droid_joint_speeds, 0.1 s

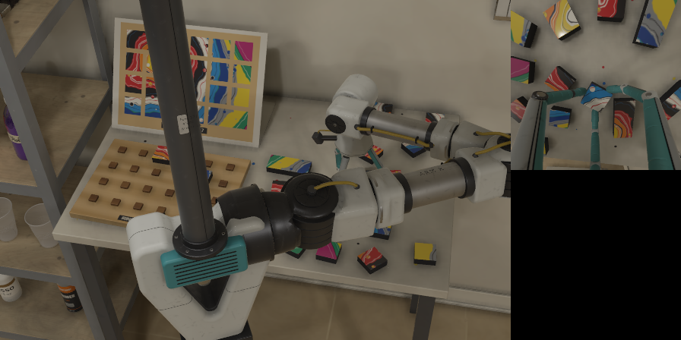R joints 102 94 -108 138 82 -84 94, 362 -417 41, 0 0 -100, 65 -76 0, 48, tips 0 -27 198, 28 14 199, -28 15 199. Torso joints 335. Base. Camera -806 60 1356, 70 -15 -70, -26 -96 -6

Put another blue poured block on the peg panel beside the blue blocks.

[0.02, -0.46, 0.16, 0.11, 0.18, -0.04, 0.02, 0.81, 0.000, 0.000, 0.000, 0.000, 0.010, 0.000, 0.000, 0.000, 0.000, 0.000, 0.000, 0.000, 0.00]
